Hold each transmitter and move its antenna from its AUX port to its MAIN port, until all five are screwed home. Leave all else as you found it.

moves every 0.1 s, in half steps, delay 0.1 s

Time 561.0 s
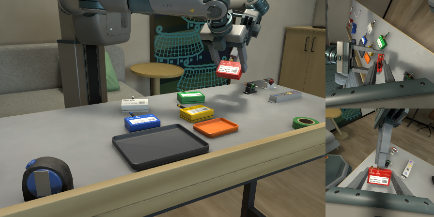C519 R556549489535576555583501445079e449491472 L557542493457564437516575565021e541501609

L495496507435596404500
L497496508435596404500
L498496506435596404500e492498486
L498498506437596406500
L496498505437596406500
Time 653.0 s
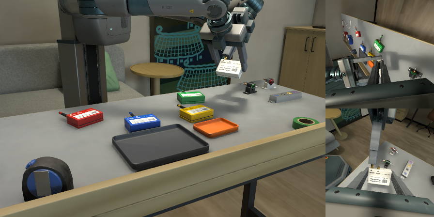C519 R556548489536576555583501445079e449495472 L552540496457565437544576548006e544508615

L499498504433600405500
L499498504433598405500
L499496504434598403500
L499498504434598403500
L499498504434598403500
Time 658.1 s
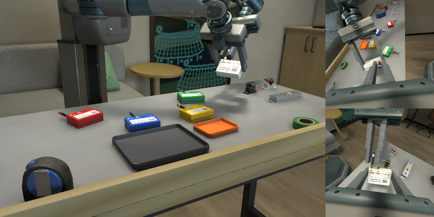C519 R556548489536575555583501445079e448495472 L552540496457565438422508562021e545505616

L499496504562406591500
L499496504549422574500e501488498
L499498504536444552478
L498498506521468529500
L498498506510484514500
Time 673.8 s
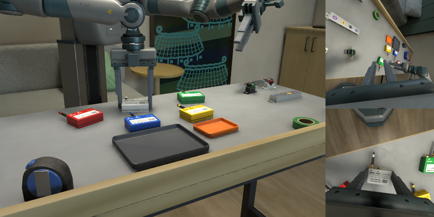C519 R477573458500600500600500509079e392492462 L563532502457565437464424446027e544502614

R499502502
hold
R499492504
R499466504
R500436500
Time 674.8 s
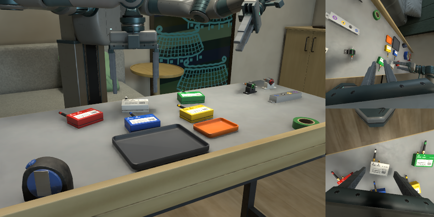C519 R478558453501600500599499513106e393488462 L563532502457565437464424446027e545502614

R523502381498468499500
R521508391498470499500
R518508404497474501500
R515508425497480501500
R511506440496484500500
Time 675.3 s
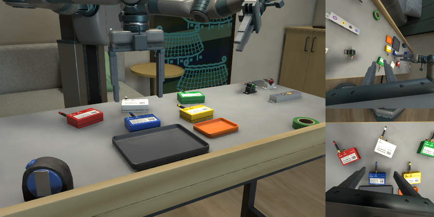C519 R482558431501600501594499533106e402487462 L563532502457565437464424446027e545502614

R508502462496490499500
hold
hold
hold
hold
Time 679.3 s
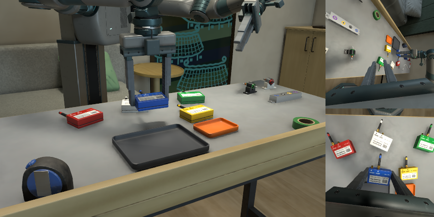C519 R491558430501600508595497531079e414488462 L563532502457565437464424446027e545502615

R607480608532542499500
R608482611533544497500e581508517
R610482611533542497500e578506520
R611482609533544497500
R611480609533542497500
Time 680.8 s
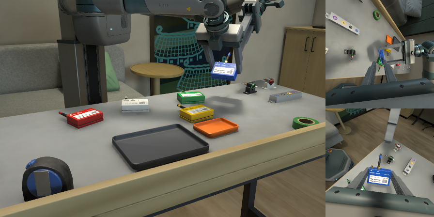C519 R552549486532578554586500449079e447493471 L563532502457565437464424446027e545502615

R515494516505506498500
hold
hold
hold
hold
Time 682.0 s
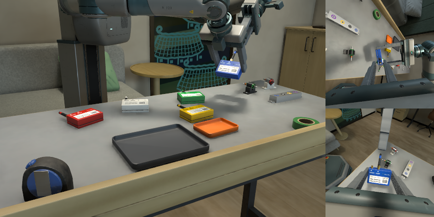C519 R556548489535576555583501445079e449494472 L562534501457565437465424446027e544503614

L471534470
L474530473
L478524479
L484518486
R499496504 L490510492
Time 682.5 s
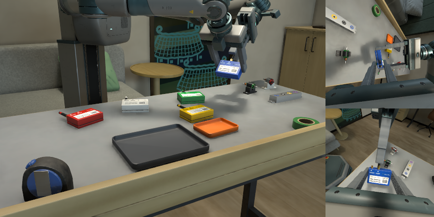C519 R556548489535576555583501445079e449494472 L557540494456564437465424446027e539505608

L492504499
hold
L496498505500500500472
hold
hold
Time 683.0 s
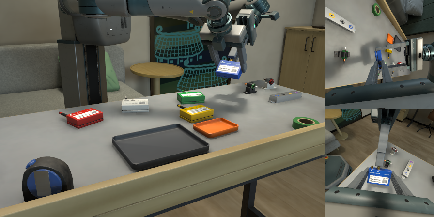C519 R556549489535576555583501445079e449494472 L557542493456564437465424446007e538505607

hold
hold
hold
L497498508519470528500
L497498508539442555500
L497498508554420578500
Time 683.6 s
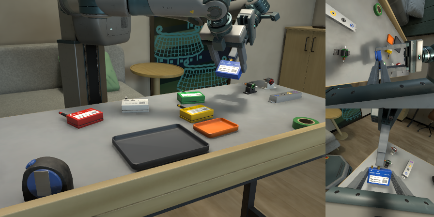C519 R556549489535576555584502445079e449494472 L557542493456564437481425437006e538505606

L498498506560410586500
L496498505563408589500e493488495
L496498505564406592500
L497498508564406592500
L497498508564406592500
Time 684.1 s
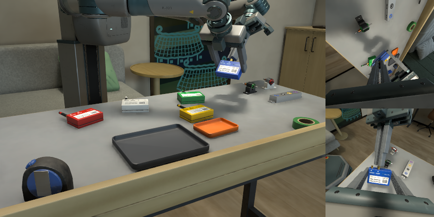C519 R556549489535576555583502445079e449494472 L557542493456564437554463425006e538505607

L497498508564406592500
L497498508564406592500
L496498505564406592500
L496498505564406592500
L496498505564406592500
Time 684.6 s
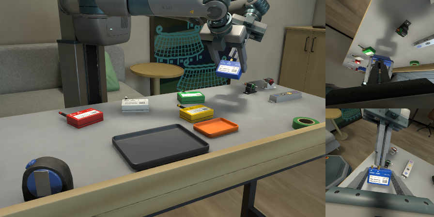C519 R556549489535576555583502445079e449494472 L557542493456564437590536475006e539505607

L497498508564406592500e494486487
L497498508564406592500e495486492
L497498508564406592500
L497498508564406592500
L497498508564406592500
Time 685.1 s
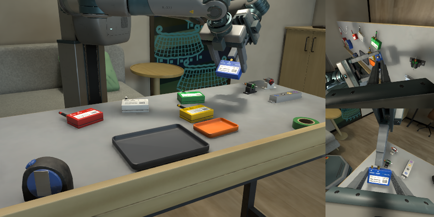C519 R556549489535576555583502444079e449494472 L557542493457564437543576548006e539504607

L497498508564406592500
L497496508564406592500
L497496508564406592500
L497496508564406592500
L497496508562406591500e499490497
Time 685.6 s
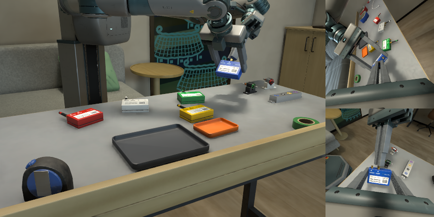C519 R556549489535576555583502445079e449494472 L557542493456565437457546578006e539504607

L499496508562404591500
L499496508564404592500
L499496508564404592500
L497496508564406592500
L497498508559410588500
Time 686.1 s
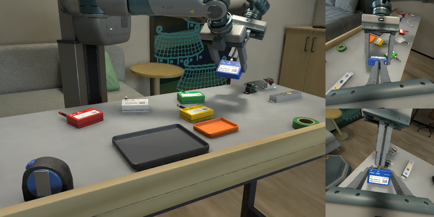C519 R556548489535576555583501445079e449494472 L557541493457565437410474536006e539503608

L497498508544434565500
hold
hold
hold
L498496506502498501500
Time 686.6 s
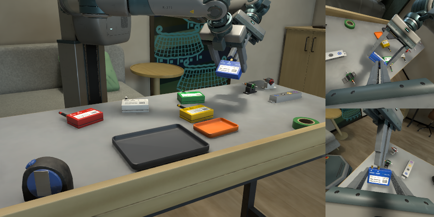C519 R556549489535576555583502445079e449494472 L557542493456564437420440495006e539503608

hold
hold
L497496508498500499515
hold
hold
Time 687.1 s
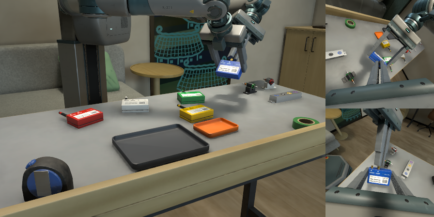C519 R556548489535576555583501445079e449494472 L557541493456564437420440494006e539503607

hold
hold
hold
L496496505
hold
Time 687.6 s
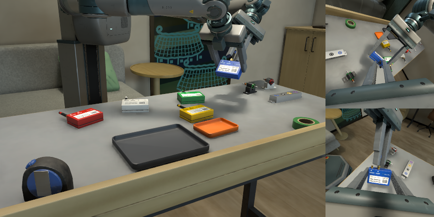C519 R556548489535576555583501445079e449494472 L557541494456564437420440494021e540503608

L496496505498506495500
L494498504481530470500
L494498504461558443500
L492498504446580420500
L494498504439590411500
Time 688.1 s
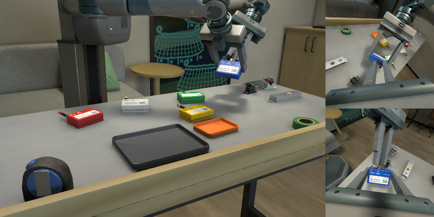C519 R556548489535576555583501445079e449494472 L557541493456565437412456516021e539503608

L496498505436594408500
L496498505434596407500e493494491
L496498505435596405500
L496498505435596405500
L498496506435596405500
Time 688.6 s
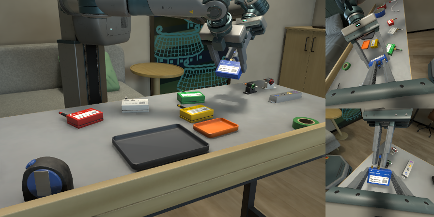C519 R556548489535576555583501445079e449494472 L557542493457564437437528572021e539504608

L496496505435598405500
L496496505435596405500
L496498505435596405500
L495498507435596405500
L497498508435596405500
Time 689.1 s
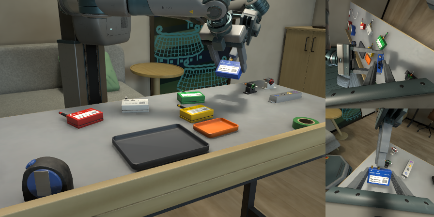C519 R556548489535576555583501445079e449494472 L557542493457564437522576562021e539504608

L496498505435596405500
L496498505435596404500
L496496505435596404500
L496496505435596404500e496488488
L498496506435596405500
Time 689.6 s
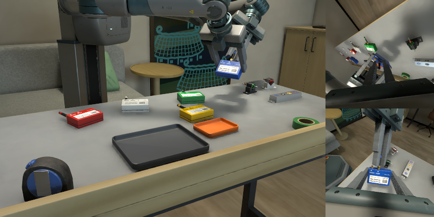C519 R556548489535576555583501445079e449494472 L557542493457564437586551492021e539506607

L498496506435596405500
L498498506435596405500
L496498505435596405500
L496498505435596405500
L496496505435596405500
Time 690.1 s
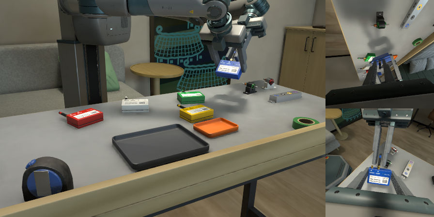C519 R556548489535576555583501445079e449494472 L557542493456564437568478430021e539505607

L496496505435596405500
L496496505435596405500
L498498506435596405500
L498498506438592409500
L498498506449574426500
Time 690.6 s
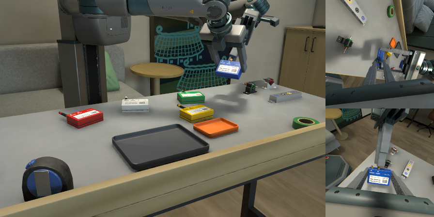C519 R556548489535576555583501445079e449494472 L557542493456564437486426434021e538506607

L496496505463554446478
L496496505478532468500
Le496484492
L498498506
L498498506503496503500
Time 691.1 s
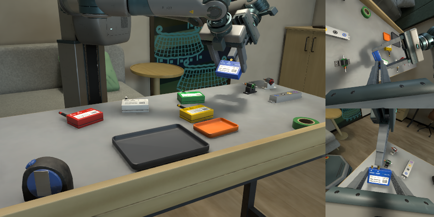C519 R556549489535576555583501445079e449494472 L556542493456564437446425461006e538506607

L497498508519470528500
L498498506539442557500
L498498506554418580500
L498498506563408589500
L498498506566404593500
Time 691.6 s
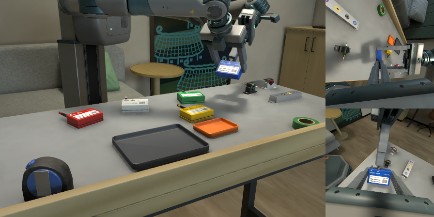C519 R556549489535576555583501445079e449494472 L557541493456564437485426435006e539505607

L497498508567402595500
L497498508567402595500
L497498508567402595500
L497498508567402595500
L495498507567402595500e495490496
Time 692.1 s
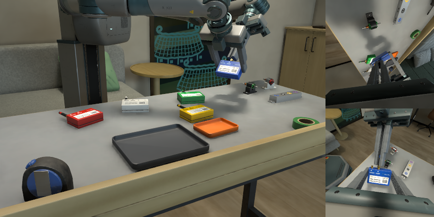C519 R556549489535576555583502445079e449494472 L557541493456564437568478430006e538505607

L495498507566402597500e497488497
L497498508566402597500
L498498506566402597500
L495498507566402597500
L495498507567402595500
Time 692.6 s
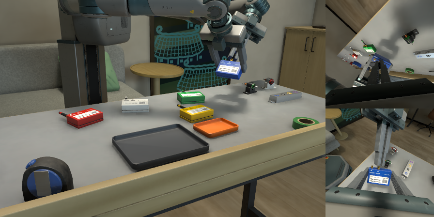C519 R556549489535576555583502445079e449494472 L557541493456564437585552494006e539504607

L495498507566402597500
L497498508566402597500
L495498507566402597500
L497498508566402597500
L497496508566402597500
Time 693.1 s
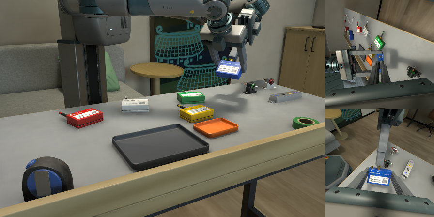C519 R556549489535576555583502445079e449494472 L557541493457564437518575564006e539504607

L497496508566402597500e495488496
L497496508566402597500e495488496
L497496508565402595500e498490495
L497494508565402595500e496494494
L497496508567402595500e491492495
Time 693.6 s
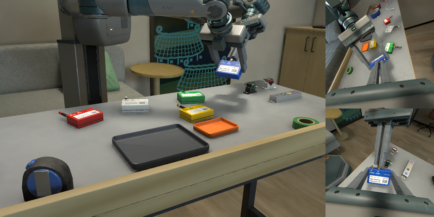C519 R556548489535576555583502445079e449494472 L557541493457565437427516567006e540503608

L497498508566400597500e495494492
L498496506566400597500e493492491
L498496506562406591500
L497496508545430568500
hold
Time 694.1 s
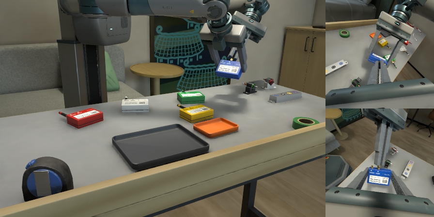C519 R556548489535576555583501445079e449494472 L557541493457564437414450509006e540503608

hold
L497498508504494506500
hold
hold
hold
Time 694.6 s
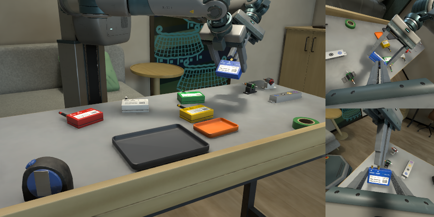C519 R556548489535576555584501445079e449494472 L557541493457564437420440494006e540503609

L498496506500500500515
hold
hold
hold
L496498505496506494500
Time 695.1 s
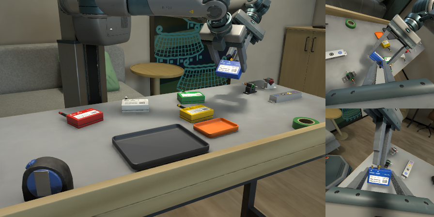C519 R556548489535576555583501445079e449494472 L557541494457564437420440494021e540503609

L496498505480530469500
L496500505461558443500
L496498505446580420500
L494498504439592411500
L496498505436596408500
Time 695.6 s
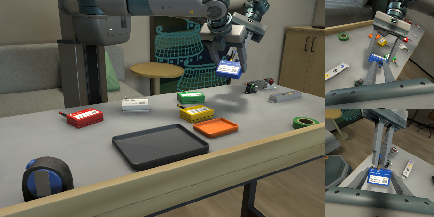C519 R556548489535576555583501445079e449494472 L557542493457565437410468529021e540503608

L496498505437596406500
L496498505435596405500
L496496505435596405500e494492487
L496496505435596405500
L496496505435596405500
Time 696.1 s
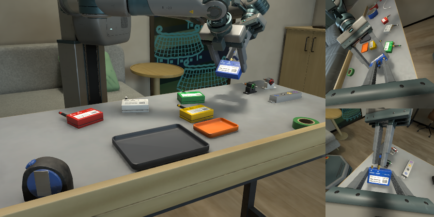C519 R556548489535576555583501445079e449494472 L557542493457565437452542577021e539504608

L496498505435596405500
L496498505435598405500
L496498505437598406500
L496498505437596406500
L496496505435596405500
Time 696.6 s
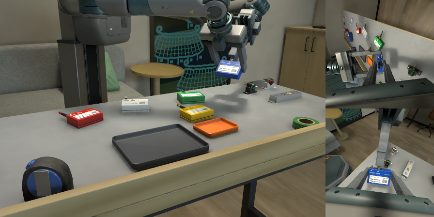C519 R556548489535576555583501445079e449494472 L557542493456564437539576551021e539504607

L498498506435596405500
L497496508435596405500
L496498505435596405500e495492492
L496498505435596405500
L498496506435596405500
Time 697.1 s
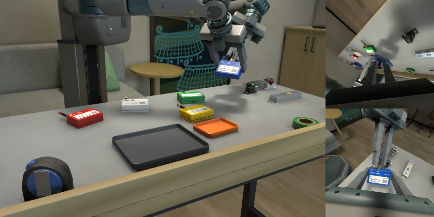C519 R556548489535576555583501445079e449494472 L557542493456564437589538477021e538505607

L498496506435596405500
L496496505435596405500
L496498505435596405500
L496498505435596405500
L496498505435596405500
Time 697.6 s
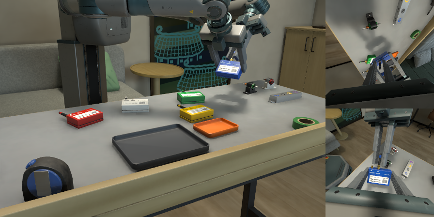C519 R556548489535576555583501445079e449494472 L557542493456564437555464425021e538505607

L496496505435596405500
L496496505435596405500
L498496506438594409500
L498498506449576426500e493490491
L498496506463554446478
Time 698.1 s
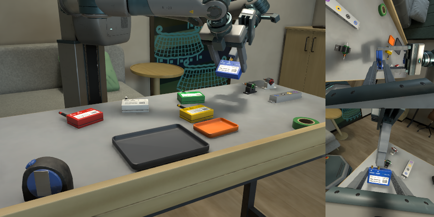C519 R556548489535576555583501445079e449494472 L557542493456565437469424443021e538506606

L496496505478532468500
L495496507
hold
L497498508501496503500
L497498508519470528500
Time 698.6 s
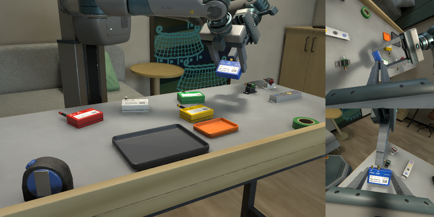C519 R556549489535576555584501445079e449494472 L557541493457565437446426461006e538505607

L497498508539442557500
L498498506556418580500
L496498505562408591500
L496498505565404595500
L497498508565402595500e498488493
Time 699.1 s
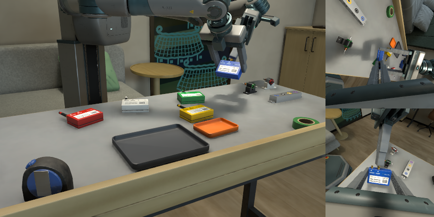C519 R556549489535576555583501445079e449494472 L557541493456564437503431428006e538506607

L497498508567402595500e495488496
L497498508567402595500e496486494
L497498508567402595500
L498498506567402595500
L496498505566402597500
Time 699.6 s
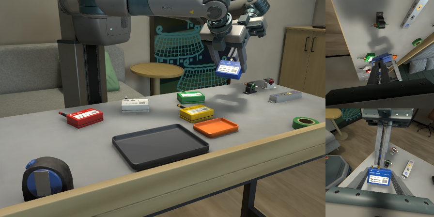C519 R556549489535576555583502445079e449494472 L557541493457564437579493439006e539505607

L495498507566400597500
L495498507567400595500
L497498508567402595500
L497498508566402597500
L498498506566402597500
